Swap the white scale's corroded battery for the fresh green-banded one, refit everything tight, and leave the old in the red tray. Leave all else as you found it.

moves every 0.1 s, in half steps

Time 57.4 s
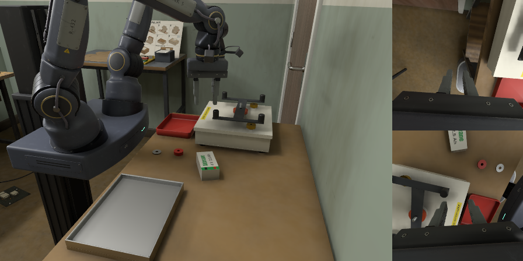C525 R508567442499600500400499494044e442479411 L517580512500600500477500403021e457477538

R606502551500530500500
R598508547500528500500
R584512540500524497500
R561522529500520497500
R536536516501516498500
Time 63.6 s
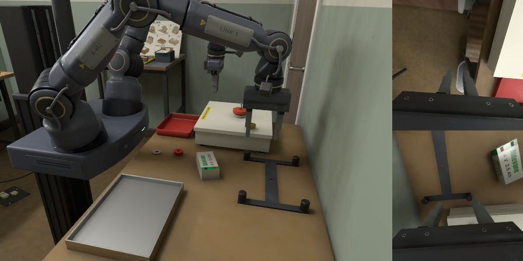C525 R541578412500600500403500523062e466496407 L517580512500600500477500403021e457477538

R481454608
R482462607
R481468606
R482472601
R483490587
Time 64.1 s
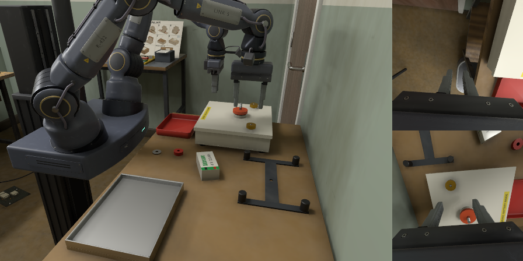C525 R536568441500600500403500523062e463492419 L517580513500600500477500403021e457477538

R487518570500502500500
R492540548
R493550533
R495542519
R495528509
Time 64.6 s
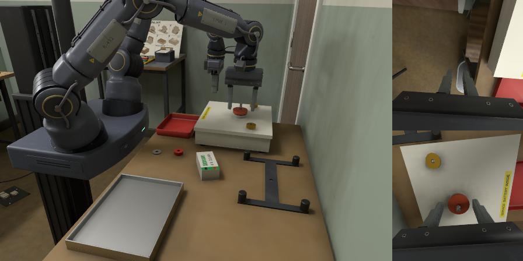C525 R534577454499600499403500524062e465495426 L517580513500600500477500403021e457477538

R496512502
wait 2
R498498499
hold
R498498499500500500460
R498498499500500500460
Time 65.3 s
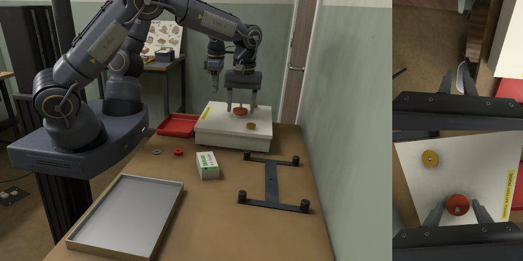C525 R534579455500600500403500524062e465495427 L517580513500600500477500403021e457477538

R498500499500500500460
hold
R498498499501500498460
R496498499501500498490
R496490499500500500490
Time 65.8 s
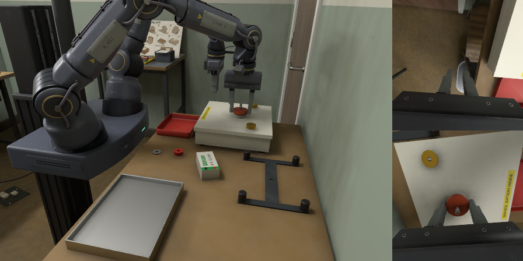C525 R534579455500600500403500524047e465495426 L517580513500600500477500403021e457477538

R498476499500500500490
R498452499
R498426499
R497412497
R495414496
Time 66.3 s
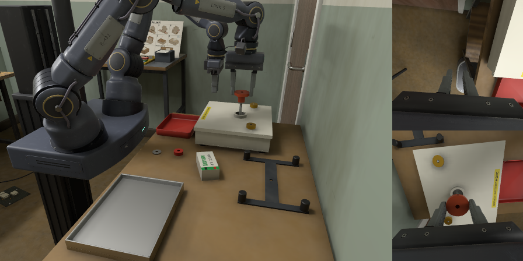C525 R534562454500600500403500524047e462492426 L517580513500600500477500403021e457477538

R485436487500502500500
R470468473500504500500
R451498455500506500500
R436520440500508500500e451464449
R426530429500510500500
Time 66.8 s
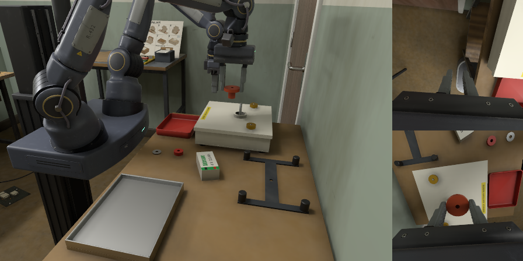C525 R523559444500600500404500529047e452484419 L517580513500600500477500403021e457477538

R422534425500510500500
R425532428499510502500
R423534427499510502500
R423534427500508500500
R425536428500508500500
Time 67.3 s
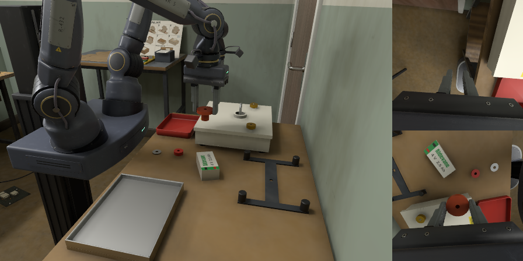C525 R502569423500600500407500537047e435476406 L517580512500600500477500403021e457477538

R426536429500510500500
R425538431500510500500
R425538431499510502500
R426538429499508502500
R439544442500508500500
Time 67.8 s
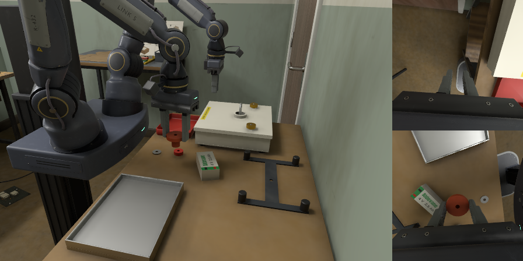C525 R483580405500600500411500545047e421474398 L517580512500600500477500403021e457477538

R458556460500508500500
R475560477
R491550492
R497534500
R499520502
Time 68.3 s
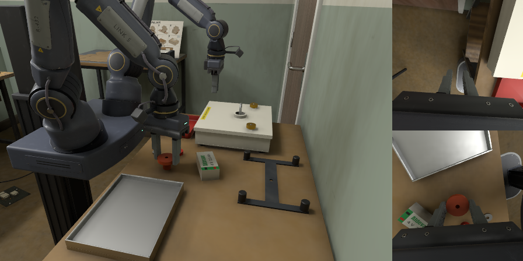C525 R479593401500600500412500548047e426476397 L517580512500600500477500403021e457477538

R497512500
hold
hold
R497502500500500500512
hold
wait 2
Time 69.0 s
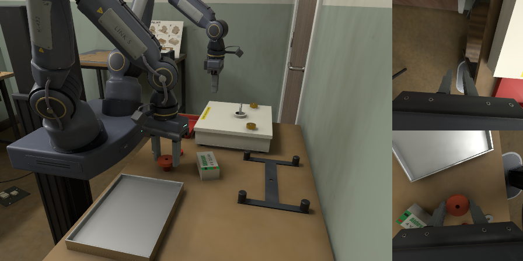C525 R478594401500600500412500548055e427476397 L517580512500600500477500403021e457477538

hold
hold
R499494502
R500482500
R500468500500502500483 L498496499500502500521
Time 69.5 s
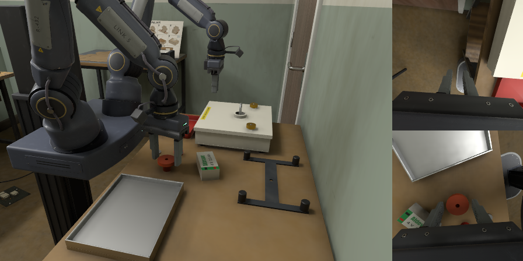C525 R478593400500600500412500548059e426476397 L517580512500600500477500403021e457477538

R506446505500506500500 L502486494500516500500
R518430510500512500500 L509476486500534500500
R543432523500516500500 L523476472500558500500
R570450534500516500500 L537482455500578500500
R594460546500518500500 L547486446500590500500
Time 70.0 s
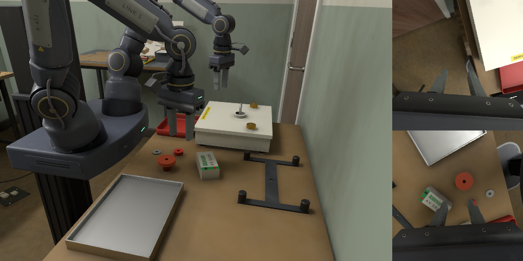C525 R491576406500600500419500558042e424475399 L524575505500600500433500426042e461478536

R603466551500520500500 L547490443500592500500
R606468553500522500500 L544492443500590500500
R608470555500522500500 L544492443498592499500
R608474555501520498500 L547490443498592499500
R607478552501520498500e585540538 L546490444500592500500
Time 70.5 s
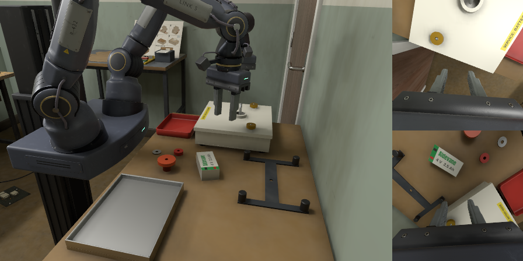C525 R520569421499600500432499573042e446481410 L537572489500600500400500503042e475484530

R600484548500520497500e580546537 L545494441500592500500
R587494543500518497500 L546498444498590499500
R561518529500514497500 L542506446498588499500
R537542518500510500500 L536516452498582499500
R516558506500506500500 L524534468500564500500
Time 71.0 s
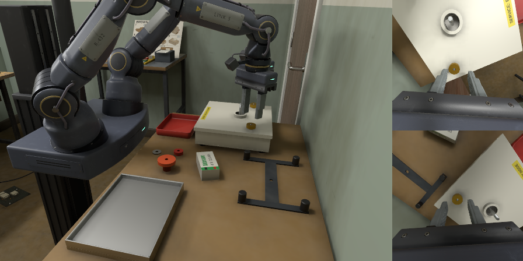C525 R538574430499600500443499582042e463492419 L549575475499600500433500574042e488495523

R504560501 L509546486501542498500
R497542500 L500538497500518497500
R496524499 L498522499498506499500
hold
R498502499 L497502500
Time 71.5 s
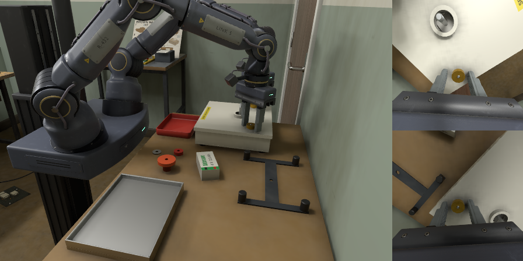C525 R538582430499600500443500582042e466495419 L549582474500600500443500582042e492499522

hold
L497498500
hold
hold
R497498500
R497498503
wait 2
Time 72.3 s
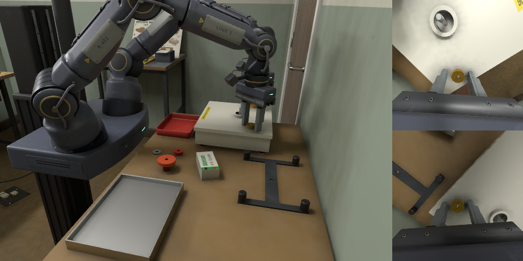C525 R538582430500600500443500582042e466495419 L549582474500600500443500582042e492499523

hold
R498498499500500500460 L498498499500500500460
R498498499500500500460 L498498499500500500460
R497500500500500500460 L497498500500500500460
hold
R497498500501500498465
L498498499500500500470
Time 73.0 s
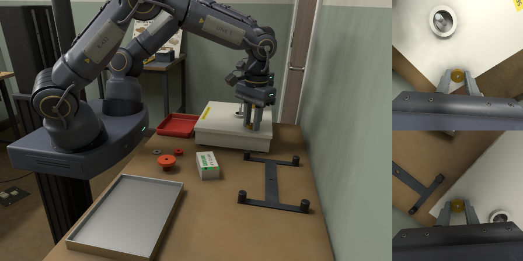C525 R538582430500600500443500582027e466495419 L549582475499600500443500582027e492499523

R497498500500500500500
hold
R497498500500474500500 L500498497501474498500
R497498500500430500500 L500498497501430498500
R497498500500400500500 L500498497500398500500
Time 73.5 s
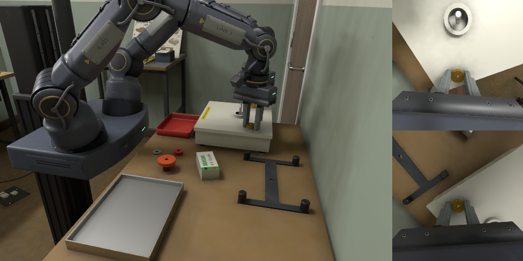C525 R538582430500600500425500566027e466495418 L549582475500600500425500567027e491498521

R497498500500390500500 L500498497500390500500
R498498499500388500500 L498498499500386500500
R498498499500388500500 L498498499500386500500
R498498499500388500500e507512467 L498498499500386500500
R498498499502390501500 L498498499500390500500
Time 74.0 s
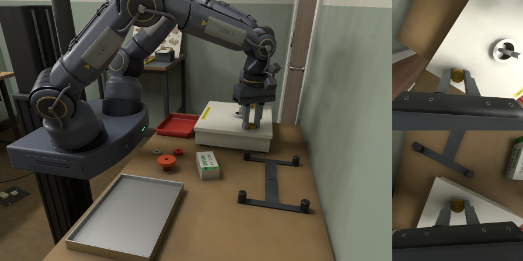C525 R538582430500600499408500460027e467497410 L549582475500600500408500460027e488495515

R498498499502388501500 L498498499500388500500
R500498500500386500500 L498498499500388500500
R500498500500390500500 L498498499500390500500
R500498500500388500500 L497498497500388500500
R500498500500388500500 L497498497500388500500
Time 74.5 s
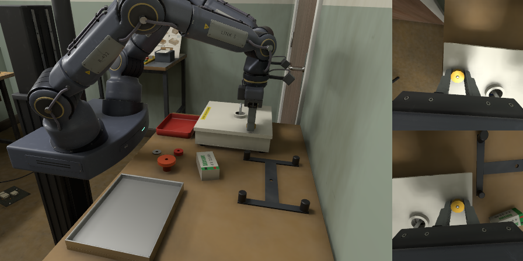C525 R538582430500600500488500401027e468500404 L549582475500600500488500401027e485492509

R500498500500388500500 L497498497502388501500
R502498501500388500500 L497498497502388501500
R502498501501386498500e509522474 L497498497500388500500
R502498501501388498500 L497498497500388500500
R500498503501388498500 L498498496500386500500
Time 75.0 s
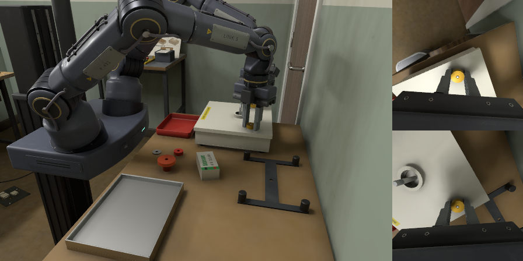C525 R538582430500600499580500441027e469504398 L549582475500600500580500441027e482491501

R500496503501388498500 L498498496500388500500
R500496503502390501500 L498498496500390500500
R500496503502388501500 L498498496500388500500
R499496504503388500500 L498498496500390500500
R499496504503412500510e507520485 L498498496500414500510
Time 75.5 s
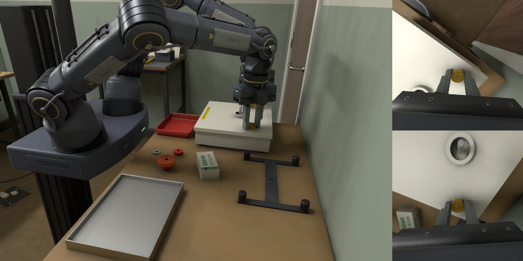C525 R538582430500600500593500538027e471508393 L549582475500600500593500537027e479492493

R497496503500456500509 L498498496500456500509
R497498503500486500500 L498498496500486500500
hold
hold
L499500502
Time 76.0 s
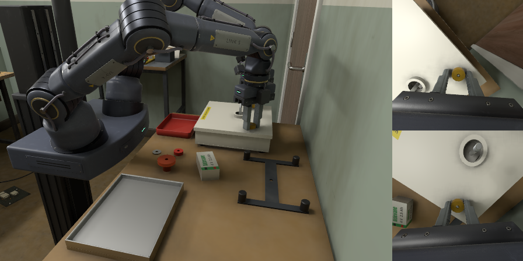C525 R538582430500600499587500549027e471509392 L549582474500600500587500548036e479492491

hold
hold
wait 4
L497498503
hold
L497498503
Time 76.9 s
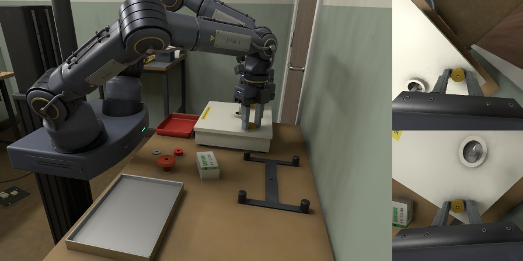C525 R538582430500600500588500548036e471509392 L549582474500600500588500548036e479492491

hold
hold
R499498502500546500500 L499498502500546500500
R499498502500594500500 L499498502500594500500
R499496502501610498500 L499498502500610500500
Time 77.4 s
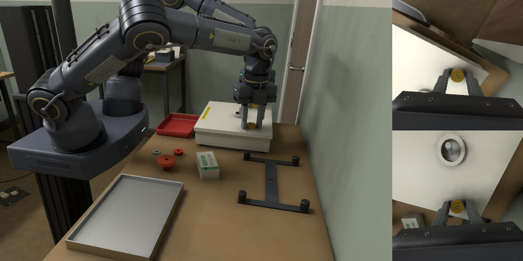C525 R538582430500600500599500516036e471508394 L549582475500600500599500516036e480492494

R497496500500610500500 L497498500500610500500
R497498500500610500500e499490514 L497498500500610500500
R498500499500614500500 L499500502500614500500
R498498499500610500500 L499500502500610500500
R499498502500610500500 L497498500499610502500
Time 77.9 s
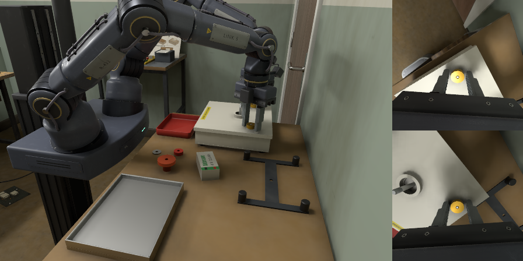C525 R538582430500600500556500417036e469503398 L549582475500600501555500417036e483491502

R499498502500610500500 L497498500499610502500
R497498500500612500500 L499498502500610500500
R497498500500610500500 L497500500500610500500
R497498500500608500500e500494518 L497500500500610500500
R497498500500610500500 L499498502498610499500
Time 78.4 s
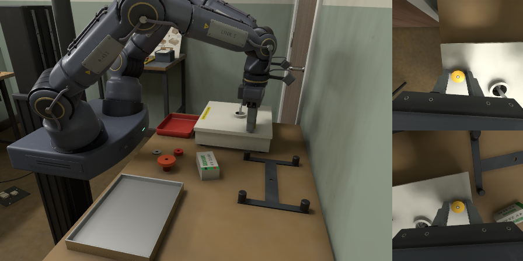C525 R538582430500600500456500410036e468500404 L549582475500600500456500410036e486493510

R497498500500612500500 L498498499500612500500
R499498502500610500500 L497498500500610500500
R498498499500610500500 L497500500500608500500
R497500500500612500500 L499498502500612500500
R497498500500610500500 L497498500500610500500
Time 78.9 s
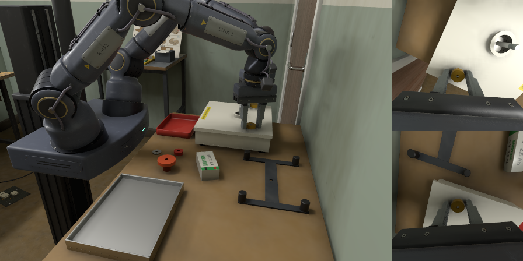C525 R538582430500600500402500482036e467497411 L549582475500600500401500483036e489495517

R497498500500610500500 L497500500500610500500
R498498499500612500500e501496521 L497500500500612500500
R497500500500612500500 L498498499500612500500
R497500500500606500464 L498498499500606500464
R497498500500566500500 L499500502500566500500
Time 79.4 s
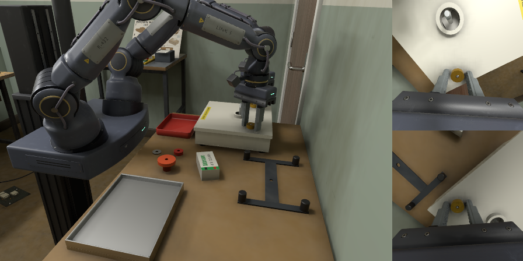C525 R538582430500600500439499579036e466495418 L549582475500600500439500579036e492498522

R500498500498524499500 L497500500500524500500
hold
R497500500500500500500 L496498502500500500500
hold
L497498500500500500500
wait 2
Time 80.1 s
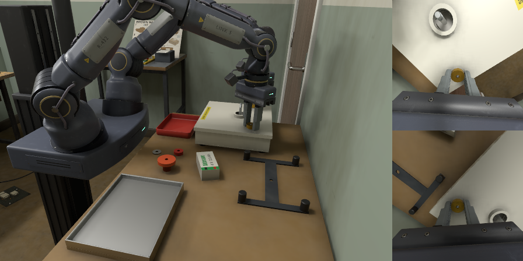C525 R538582430500600500443500582027e466495419 L549582475500600500443500582026e492499523

R497500500500454500500 L497498500500454500500
R497498500500408500500 L496498502500406500500
R497498500500388500500 L497498500500388500500
R497498500500388500500 L497498500500390500500
R497498500500388500500e508512465 L497498500500388500500
